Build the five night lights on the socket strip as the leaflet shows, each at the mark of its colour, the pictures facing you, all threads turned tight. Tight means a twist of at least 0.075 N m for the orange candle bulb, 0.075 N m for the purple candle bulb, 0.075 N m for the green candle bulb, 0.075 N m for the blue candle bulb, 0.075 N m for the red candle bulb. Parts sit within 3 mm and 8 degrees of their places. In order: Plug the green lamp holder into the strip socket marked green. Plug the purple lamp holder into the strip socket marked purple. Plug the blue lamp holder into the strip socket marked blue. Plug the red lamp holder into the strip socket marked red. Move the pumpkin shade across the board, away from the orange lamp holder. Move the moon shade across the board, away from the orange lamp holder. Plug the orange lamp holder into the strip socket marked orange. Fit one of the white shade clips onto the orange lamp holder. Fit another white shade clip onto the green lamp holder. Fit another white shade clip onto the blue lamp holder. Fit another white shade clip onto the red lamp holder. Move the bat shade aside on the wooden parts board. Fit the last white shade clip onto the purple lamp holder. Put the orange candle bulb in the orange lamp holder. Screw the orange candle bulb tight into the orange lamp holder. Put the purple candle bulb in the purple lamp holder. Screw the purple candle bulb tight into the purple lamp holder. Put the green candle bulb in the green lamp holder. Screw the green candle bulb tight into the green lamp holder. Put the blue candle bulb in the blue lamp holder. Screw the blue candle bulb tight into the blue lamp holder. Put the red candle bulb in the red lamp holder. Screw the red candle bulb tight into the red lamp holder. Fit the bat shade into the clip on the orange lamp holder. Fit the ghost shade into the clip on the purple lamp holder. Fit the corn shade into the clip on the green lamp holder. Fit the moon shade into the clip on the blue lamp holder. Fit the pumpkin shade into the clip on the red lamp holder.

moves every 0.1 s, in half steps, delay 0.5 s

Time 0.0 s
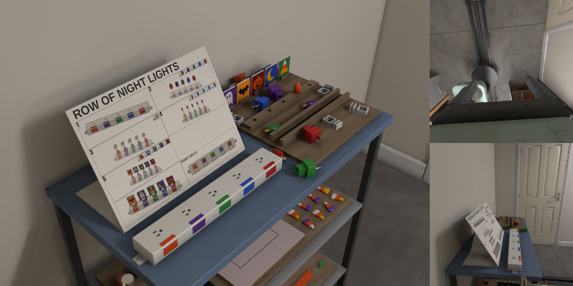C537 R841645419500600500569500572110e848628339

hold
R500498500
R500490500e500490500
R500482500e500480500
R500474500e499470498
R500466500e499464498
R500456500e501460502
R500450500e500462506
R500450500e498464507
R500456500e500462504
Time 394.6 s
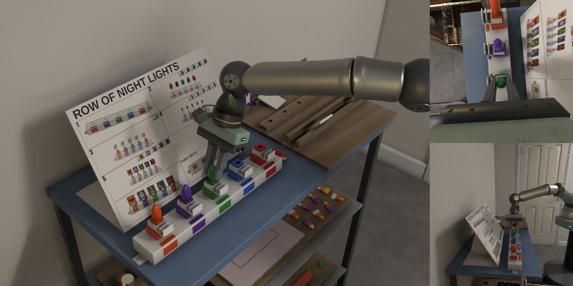C537 R498686465474594477433500574020e597617450

R501500502500578500500
R501500502500578500500
R501500502500578500500
R501500502500578500500
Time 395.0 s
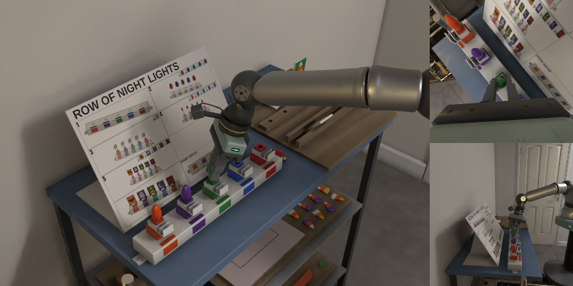C537 R498686466467594493479500598020e600614436

R501500502500576500500
R501500502500574500500
R501500502500568500500
R501500502501552502500
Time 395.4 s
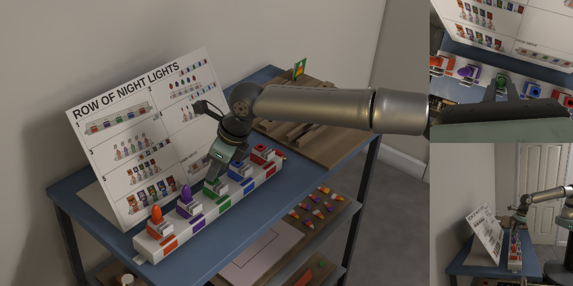C537 R498686466470594515544500590020e600621427

R501500502499534503510
R501500502498518501500
hold
hold
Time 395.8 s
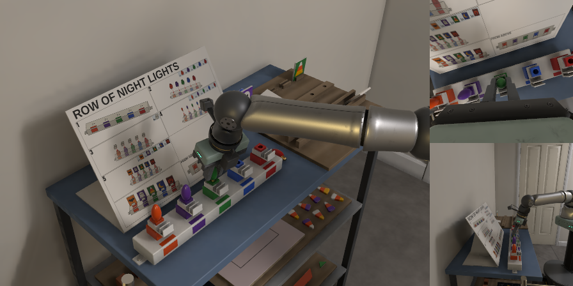C537 R498686466484594529586499550020e596631430

R499500498500496500500
R499500498500486500500
R499500498500472500500e513486456
R500500500500450500500
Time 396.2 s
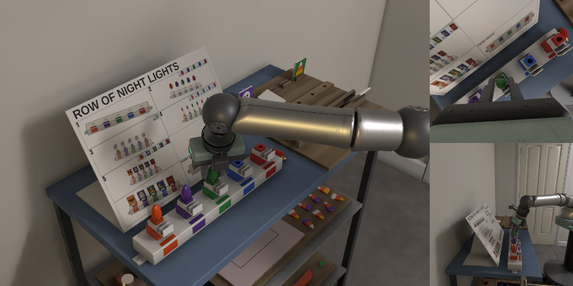C537 R498686467492594533597500524030e593637439

R498498501501430502500
R497498499501418502500
R499500498500414500500e519450484
R499500498500412500500
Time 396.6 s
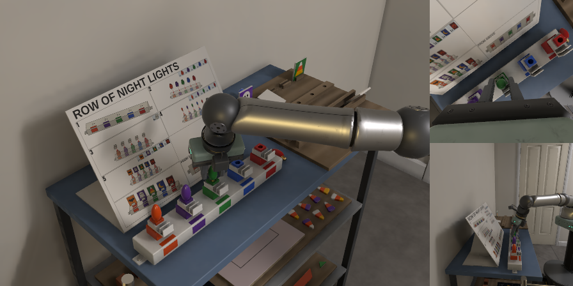C537 R498686467491594532596500528030e594636438

R499500496500410500500
R499498498500412500500
R499500498500412500500e499474548
R500498496500410500500
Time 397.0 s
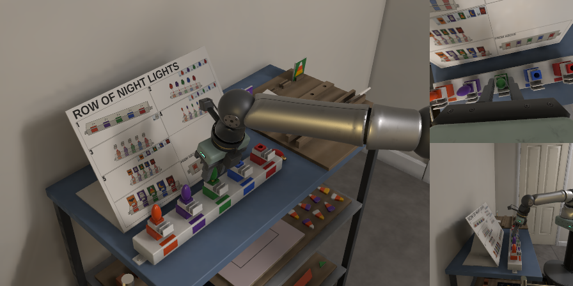C537 R498686466476594524571500570030e599627427

R501500497500412500500
R502498499501412502500
R501500497500412500500
R501500497500416500500e476544565
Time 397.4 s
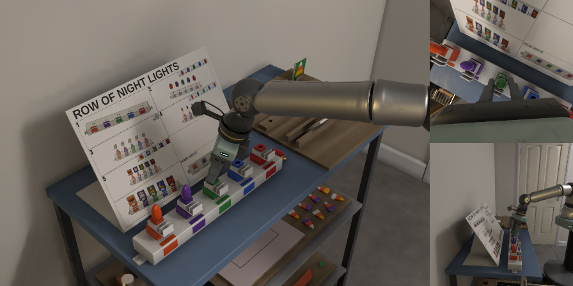C537 R498687466467594506520501598030e601616432

R503500501498422501500
R504500499498440501500
R501502502500462500486
R500500500500482500500
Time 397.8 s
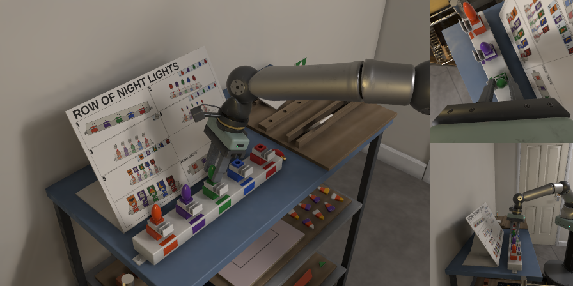C537 R498686465471594482447500585030e599615445

hold
R500502500
R500502500500500500495
hold
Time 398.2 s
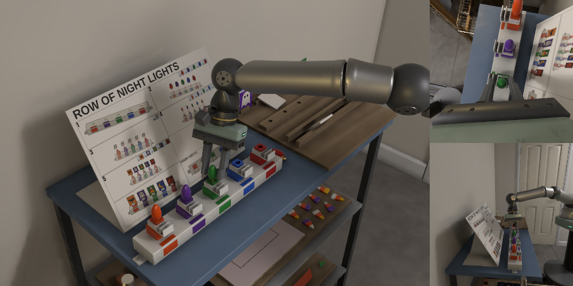C537 R498686465486594469409500542030e594625459

hold
R500502500500512500500
R498502501500528500500
R497502499500546500500
R497502499500562500500
R498502501502572499500e520458434
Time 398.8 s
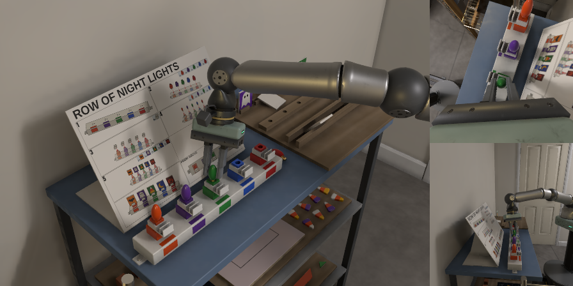C537 R498686465488594468406500535020e593629462

R498502501502576499500
R498502501500578500500
R499502503499578498500
R499502503499576498500e507510441
